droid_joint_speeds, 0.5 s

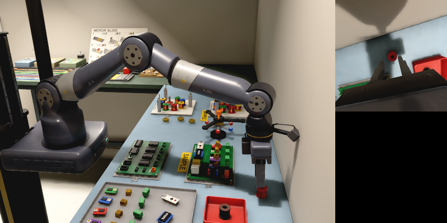R joints 17 69 32 1 74 -15, 701 -198 54, 7 -1 -100, -4 -100 1, 40. Torso joints 512. Base. Camera 570 -952 540, -14 92 -37, 99 14 -3

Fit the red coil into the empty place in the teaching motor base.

[0.02, 0.02, 0.18, 0.06, -0.36, -0.05, 0.64, 0.000, 0.000, 0.000, 0.000]
